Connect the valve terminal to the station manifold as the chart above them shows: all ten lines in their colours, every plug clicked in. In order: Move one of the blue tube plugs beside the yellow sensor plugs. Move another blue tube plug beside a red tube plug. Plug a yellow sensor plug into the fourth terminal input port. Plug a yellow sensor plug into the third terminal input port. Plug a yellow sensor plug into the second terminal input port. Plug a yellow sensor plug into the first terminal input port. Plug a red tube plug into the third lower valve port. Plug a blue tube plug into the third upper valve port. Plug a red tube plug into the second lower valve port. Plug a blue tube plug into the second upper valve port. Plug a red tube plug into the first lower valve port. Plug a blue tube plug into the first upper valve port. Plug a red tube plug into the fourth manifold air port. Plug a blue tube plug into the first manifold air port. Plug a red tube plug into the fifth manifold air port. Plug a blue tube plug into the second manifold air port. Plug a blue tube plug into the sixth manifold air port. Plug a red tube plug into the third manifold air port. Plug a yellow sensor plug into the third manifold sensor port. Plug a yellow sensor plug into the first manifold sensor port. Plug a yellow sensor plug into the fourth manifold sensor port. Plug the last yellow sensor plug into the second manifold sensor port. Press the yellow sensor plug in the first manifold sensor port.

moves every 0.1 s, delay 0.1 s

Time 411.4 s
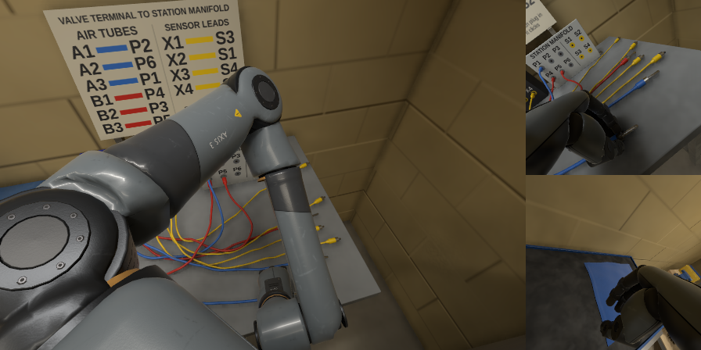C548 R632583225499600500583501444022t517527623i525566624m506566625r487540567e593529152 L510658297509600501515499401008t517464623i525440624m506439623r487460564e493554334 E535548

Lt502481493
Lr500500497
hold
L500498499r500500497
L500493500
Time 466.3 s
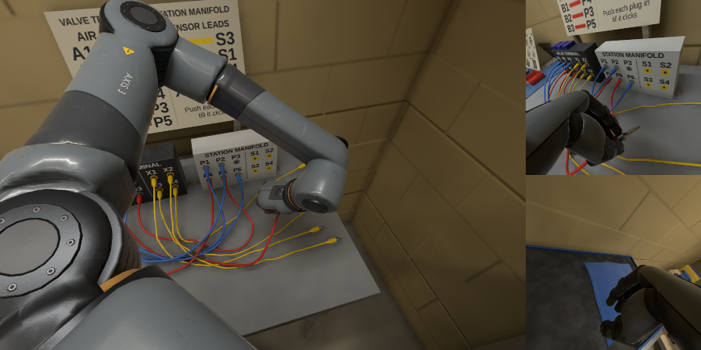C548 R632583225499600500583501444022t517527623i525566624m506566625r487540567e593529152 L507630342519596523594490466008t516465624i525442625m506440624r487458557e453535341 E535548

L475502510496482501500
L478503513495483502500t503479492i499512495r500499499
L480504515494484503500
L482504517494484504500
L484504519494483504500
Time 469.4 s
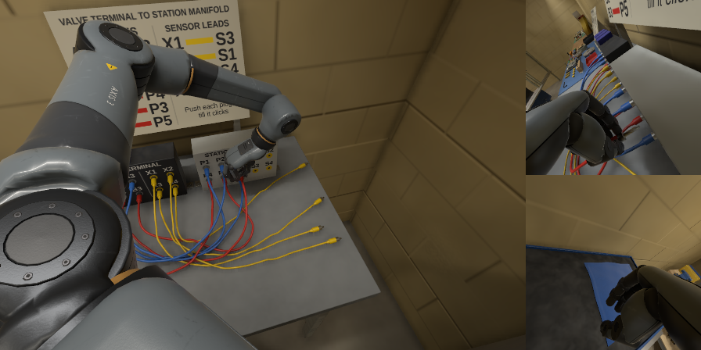C548 R632583225499600500583501444022t517527623i525566624m506566625r487540567e593529152 L482634374497600505595501530008t517465624i525442624m506441624r486457556e446541341 E535548

L497499507
L498500505
hold
L500500501
hold
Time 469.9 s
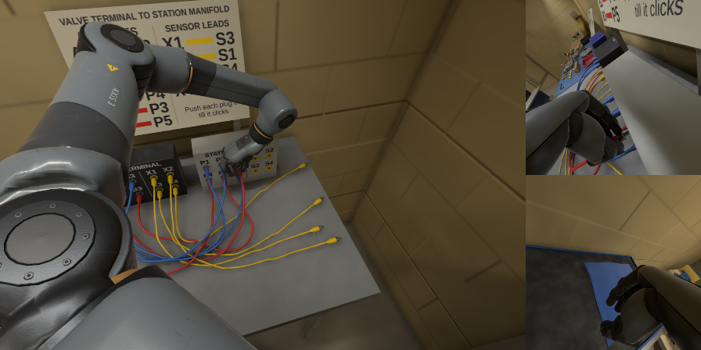C548 R632583225499600500583501444022t517527623i525566624m506566625r487540567e593529152 L481634377498600506596501529008t517465624i525442624m506441624r486457556e446541341 E535548

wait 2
L500500503t501489497i500506498m500505498
L499500506t500499500i500501500m500501500
L499500505t500501500i500499500m500499500
L500500502t500501500i500498500m500498500
L502502496503500500500t501502500i500498500m500497500
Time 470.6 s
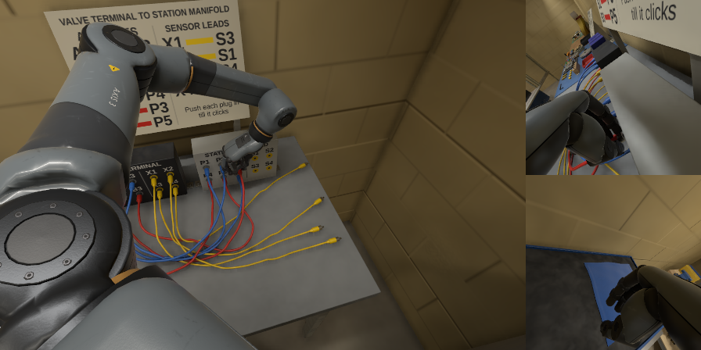C548 R632583225499600500583501444022t517527623i525566624m506566625r487540567e593530152 L481634379498600506596501529011t516467624i525440625m506439624r486457556e447542341 E535548

L504504490505499500500t501503500i500498500m500497500
L503503491t500504500i500496500m500495500r500501504
Li500496500m500497500r500503506
Lm500499500r500503507
Li500499500r500501506
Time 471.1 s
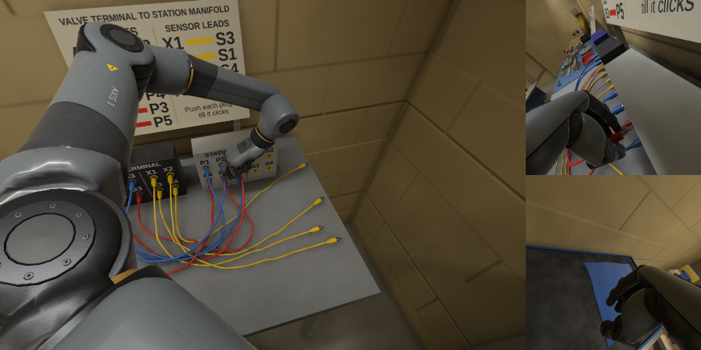C548 R632583225499600500583501444022t517527623i525566624m506566625r487540567e593530152 L482635376498599510595499530020t517471624i525435625m506434624r487459561e446541341 E535548

Lr500500504
Lt500493500i499506500m500504500r500500503
Lm500505500
Li499506499
Lt500494499i500501499m500505500
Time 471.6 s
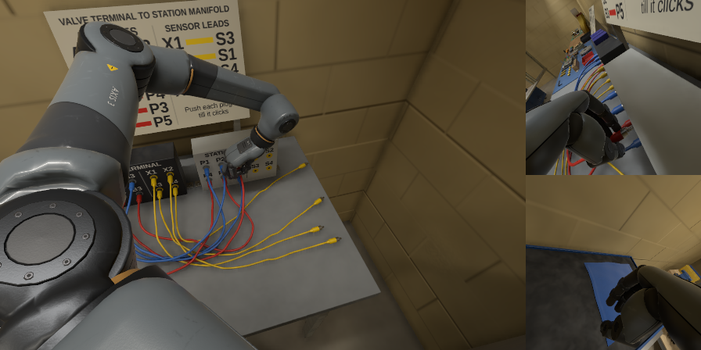C548 R632583225499600500583501444022t517527623i525566624m506566625r487540567e593529152 L482635376498599510595499530011t516466624i525438625m506438624r487460566e446541341 E535548

Lt500499499m500505500
Li500501500m500505500
Lt501491497i500505499m500503498
Lt502482495i499508498m500506497r500500497
Lt503475491i499511496m500509495
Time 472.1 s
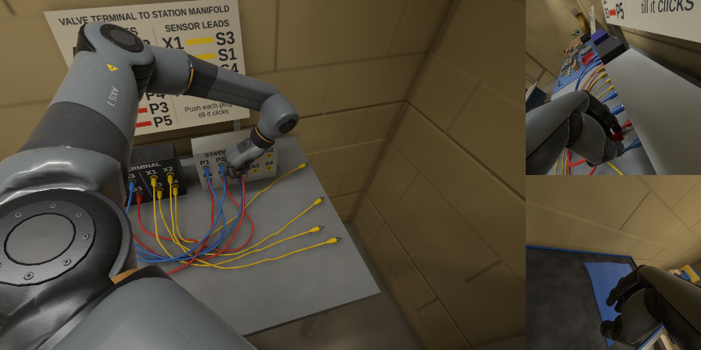C548 R632583225499600500583501444022t517527623i525566624m506566625r487540567e593529152 L482635376498599510595499530009t516466624i525439625m506442625r487460566e446541341 E535548

Li499511496m500509495r500500497
Lm500510495r500500497
Lr500500497
Lr500500497
hold
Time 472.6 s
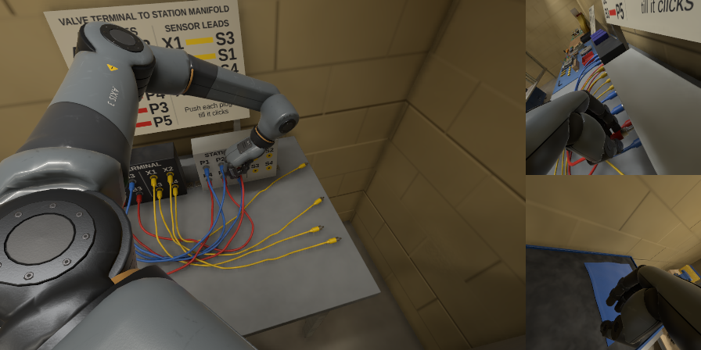C548 R632583225499600500583501444022t517527623i525566624m506566625r487540567e593529152 L482635376498599510595499530007t516464623i525439625m506441624r487460561e446541341 E535548

Lr500499497
hold
L500500501
L499500504r500499498
L498499507
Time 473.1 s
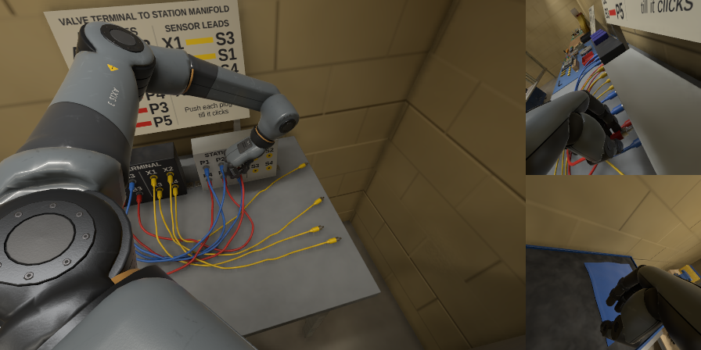C548 R632583225499600500583501444022t517527623i525566624m506566625r487540567e593530152 L482635376498599510595499530007t516464623i525439625m506441624r487459558e446541341 E535548

L498499510
L497500511
L497501512
L497500514
L497501515
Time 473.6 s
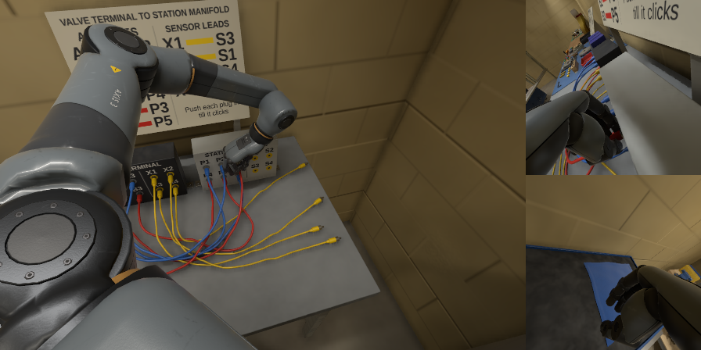C548 R632583225499600500583501444022t517527623i525566624m506566625r487540567e593530153 L481634381498600509595500530007t515463623i525439625m506441624r487458557e447542342 E535548

L497501513
hold
L499500506
L499500504
L500501501
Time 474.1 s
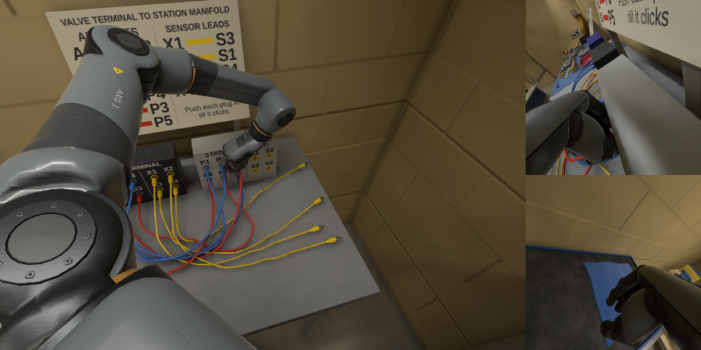C548 R632583225499600500583501444022t517527623i525566624m506566625r487540567e593530153 L481634382498600509595499530007t515463623i525439625m506441624r487458557e447542342 E535548

L500500498
L501500497
hold
hold
Li499512496r500499500
Lt503484494i499508497m500507497r500500502
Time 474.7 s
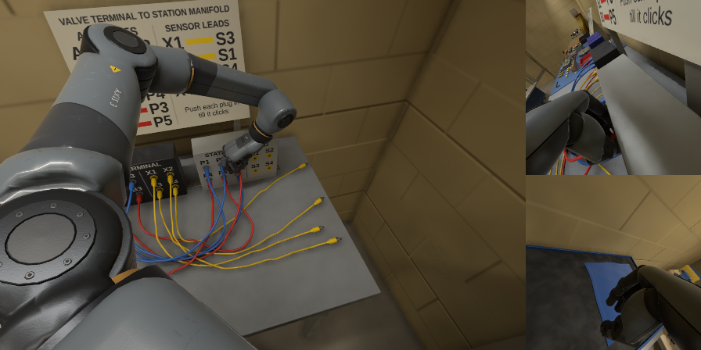C548 R632583225499600499583501444022t517527623i525566624m506566625r487540567e593529152 L481634380498599510595499530007t516463623i525439625m506441624r486458557e447542341 E535548

Lt502497498i500501499m500499499r500501505
Lt501508500i500496500m500494500r500503507
Lt501510500i500495500m500493500r500502507
Lt500510500r500500506
Lt500505500
Lt500501500
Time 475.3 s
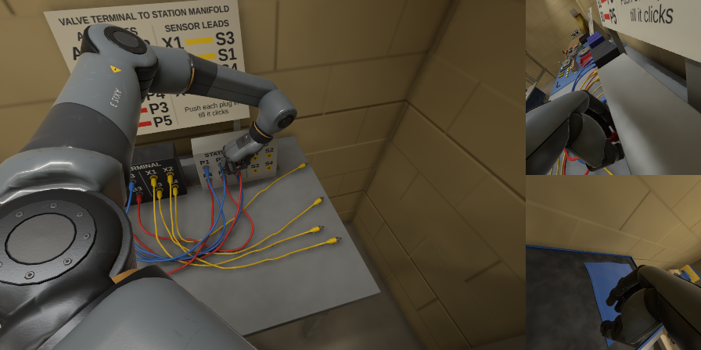C548 R632583225499600500583501444022t517527623i525566624m506566625r487540567e593530152 L481634380498599510595499530023t517473623i525434625m506434624r487460566e447542341 E535548

hold
L500498499m500501500
L500496497
L502491493500501500500
L503487489500502500500
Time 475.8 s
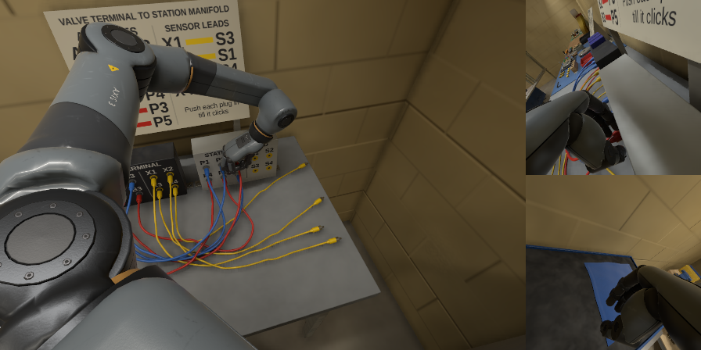C548 R632583225499600499583501444022t517527623i525566624m506566625r487540567e593529152 L481633379498599510596499529023t517473623i525433625m506434624r487459567e446541341 E535548

L506486485500506500500
L510487480500510501500
L516490477500514501500
L520494477500516500500
L523497477500518500500
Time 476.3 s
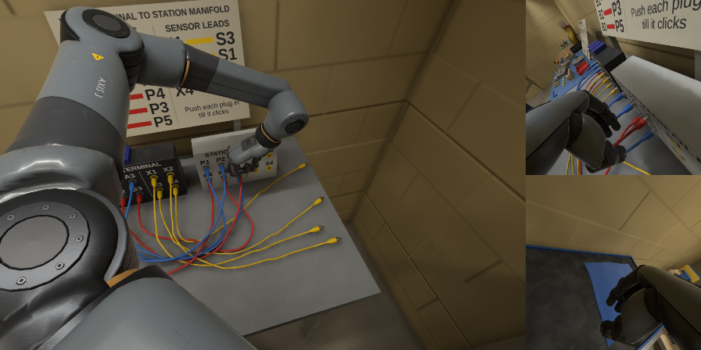C548 R632583225499600500583501444022t517527623i525566624m506566625r487540567e593529152 L488627368499599511600499510023t517473623i525433625m506434624r487459567e445536340 E535548

L525498478499518500500
L526500480499518500500e515494502
L526501481500518500500
L527502481500518500500
L528502482500518500500
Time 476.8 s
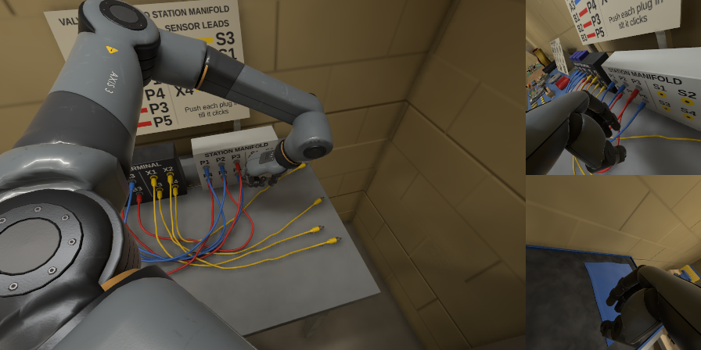C548 R632583225499600499583501444022t517527623i525566624m506566625r487540567e593529152 L502627357503599510597500476023t517473623i525433625m506434624r487459567e453534341 E535548

L527504482500518500500
L527506483499518500500
L528507484500518500500
L528508484500518500500
L528510484500518500500
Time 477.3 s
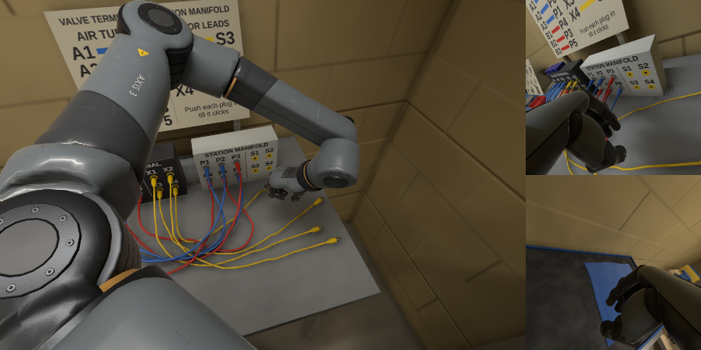C548 R632583225499600499583501444022t517527623i525566624m506566625r487540567e593529152 L517630348505600508583500445023t517473623i525433625m506434624r487459567e465536341 E535548

L527511485500518500500
L526514486500518500500
L525516487499518499500
L522520489499518499500
L519523490500517500500
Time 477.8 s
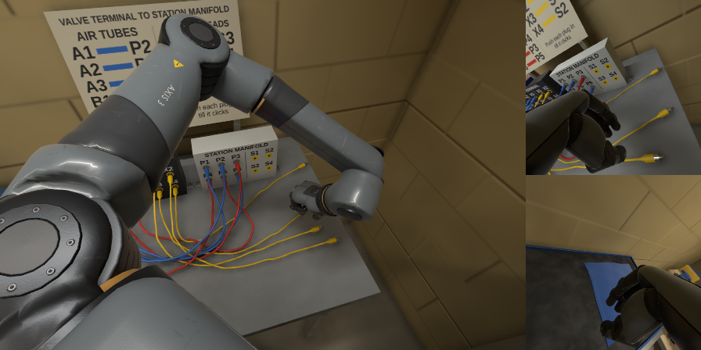C548 R632583225499600500583501444022t517527623i525566624m506566625r487540567e593529152 L531639341507600505560500420023t517473623i525433625m506434624r487459567e476540340 E535548

L515525492500517500500
L512524494500516499500
L507519497500512499500
L503514499500508500500
L501507499500504500500
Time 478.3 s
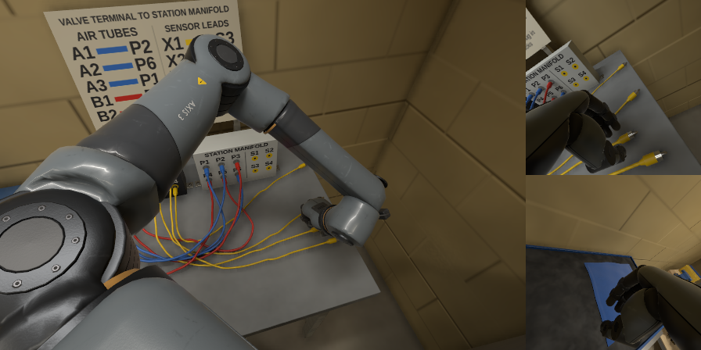C548 R632583225499600500583501444022t517527623i525566624m506566625r487540567e593529152 L537650338508600503538500408023t517473623i525433625m506434624r487459567e481546339 E535548

hold
hold
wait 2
L500501503
L500503505
L499506508500501500500
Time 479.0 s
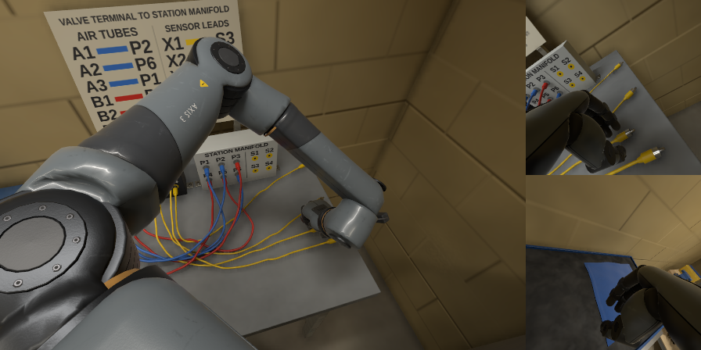C548 R632583225499600500583501444022t517527623i525566624m506566625r487540567e593529152 L537651339508600503537500407023t517473623i525433625m506434624r487459567e481546339 E535548

L499508509
L500510507
L500511504
L500511502
L500510501
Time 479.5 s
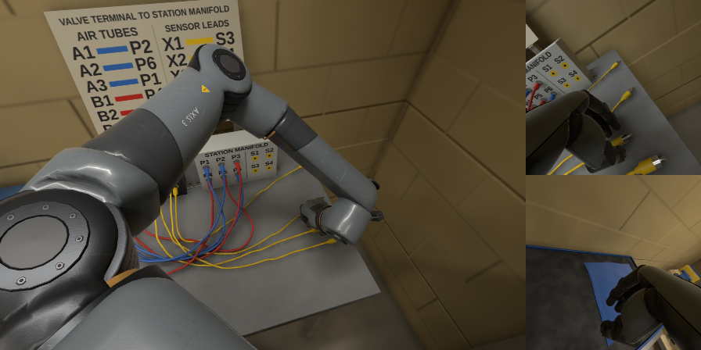C548 R632583225499600500583501444022t517527623i525566624m506566625r487540567e593529152 L537656342508600503537500407023t517473623i525433625m506434624r487459567e482549339 E535548

L500508499
L500505500
hold
Lm500499501
L500503499
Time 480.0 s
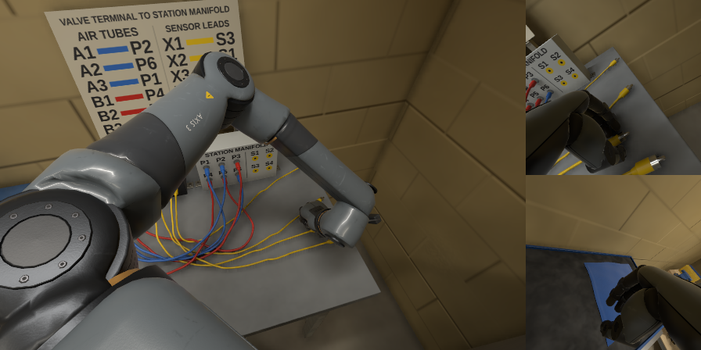C548 R632583225499600500583501444022t517527623i525566624m506566625r487540567e593529152 L537658343508600503537500407022t517473623i525433625m506435623r487459567e483551339 E535548

hold
Lt500498500i500503500m500500501
L500504499t500496500i500505500m500503501
L500505499
L500505498t500497500i500505500
Lt500497500i500505500m500503501
L501505497t500497500i500505500
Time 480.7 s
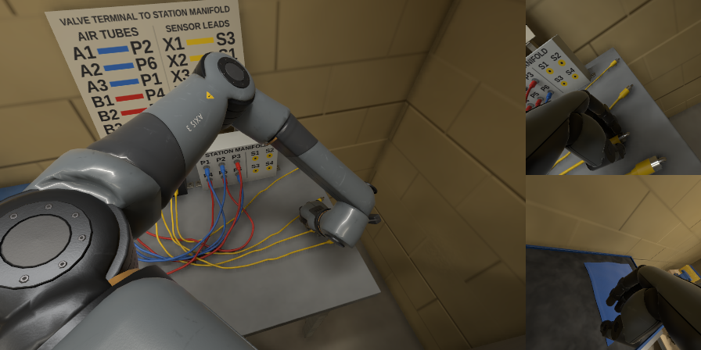C548 R632583225499600500583501444022t517527623i525566624m506566625r487540567e593530152 L537658343508600504536501407014t517469623i525440625m506437623r487459567e483551339 E535548

Lt500496500i499505500m500503501
Lt500501500i500501500m500503501
Lm500503501
Lm500504501
Lt500494499i500505499m500499500
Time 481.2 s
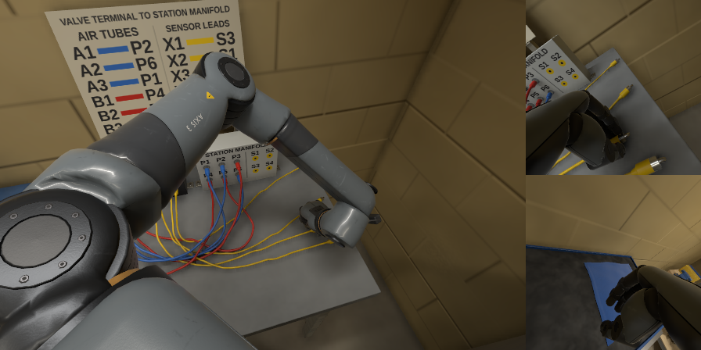C548 R632583225499600500583501444022t517527623i525566624m506566625r487540567e593530152 L537658343508600504537501407012t517470623i525442625m506441624r487459567e483551339 E535548

Lt501485496i499509497m500503499r500500497
Lt502477493i499512496m500506497
L500505497t503478492i499513495m500508497r500500497
Li499514495r500500497
L500501498m500509497r500500497
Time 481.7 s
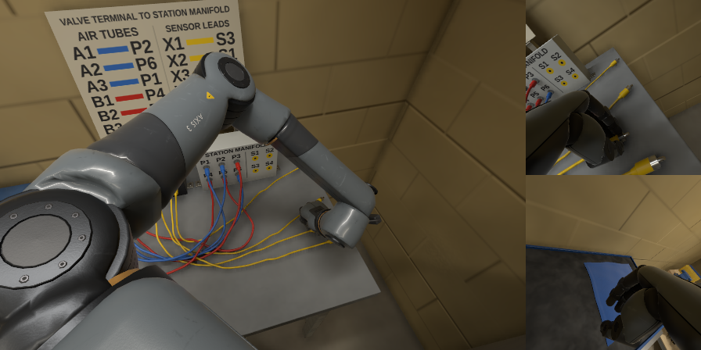C548 R632583225499600500583501444022t517527623i525566624m506566625r487540567e593530152 L537658343508600504537501407008t516466623i524442625m506440624r487459563e483551339 E535548

L500497498m500509496r500500497
L500490499r500500497
L500483501
L499484501r500499497
L499488500
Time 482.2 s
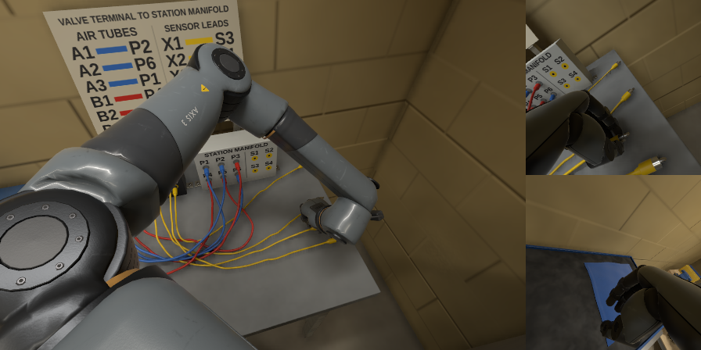C548 R632583225499600500583501444022t517527623i525566624m506566625r487540567e593529152 L537653342508600503536500407008t516466623i524443625m506441624r487459559e481547339 E535548

L500494500
Lr500499499
hold
hold
L499497500500498500500
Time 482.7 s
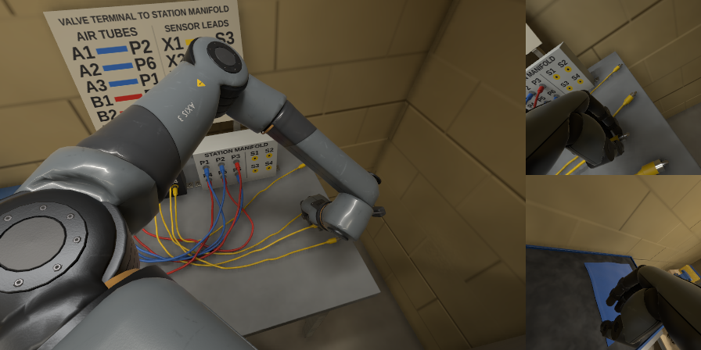C548 R632583225499600500583501444022t517527623i525566624m506566625r487540567e593529152 L537651342508600503537500407008t516466623i524443625m506441624r486458557e480546339 E535548

L498493500500495501500
L497488501501490501500
L496485502501486501500
L493483504500484501500
L490483506500483501500
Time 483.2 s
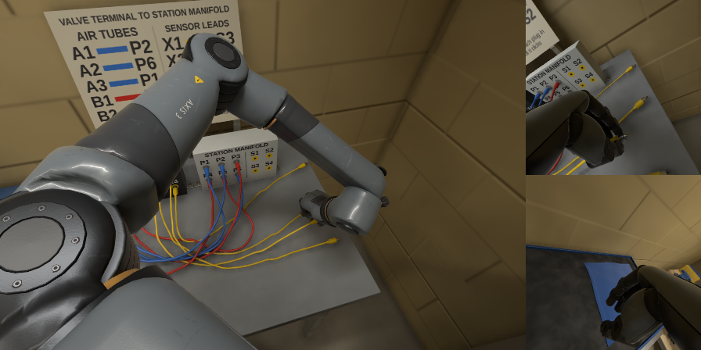C548 R632583225499600500583501444022t517527623i525566624m506566625r487540567e593529152 L535645343506600505554501416008t516466623i524443625m506441624r486458557e480544340 E535548

L487484507500482501500
L485487507500482502500
L483489508500482502500
L482491508501483501500
L481494508501483501500
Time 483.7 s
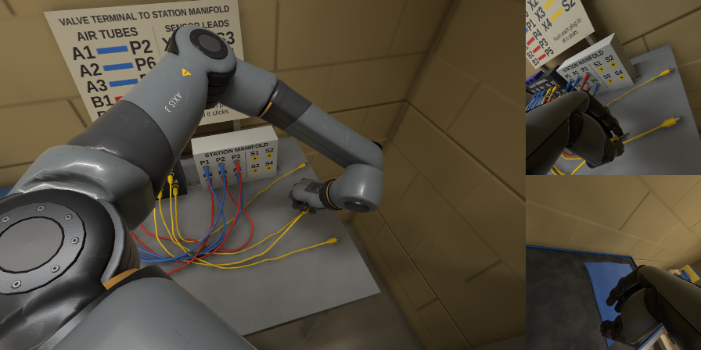C548 R632583225499600500583501444022t517527623i525566624m506566625r487540567e593529152 L526638347502600507579503438008t516466623i524443625m506441624r486458557e475542341 E535548

L481496509500482501500
L480498509500482501500
L480499509500482501500e492499501
L481501510500482501500e492500501
L481503510500483501500e491503501
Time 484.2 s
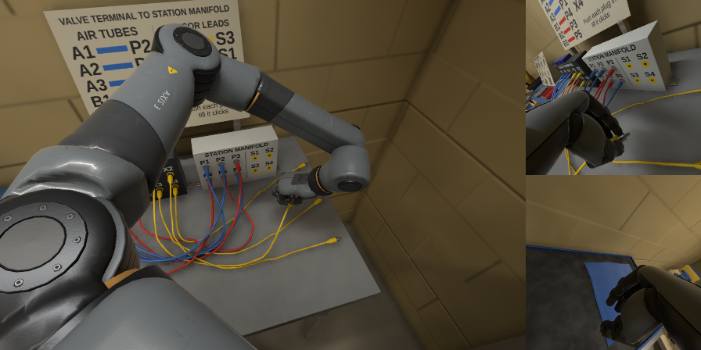C548 R632583225499600499583501444022t517527623i525566624m506566625r487540567e593529152 L516636352498600508595504468008t516466623i524443625m506441624r486458557e470542342 E535548

Re500498500 L481505510500483501500e490507502
L482507510501482501500
L483509510501482501500
L484511510500483501500
L486511511500483501500
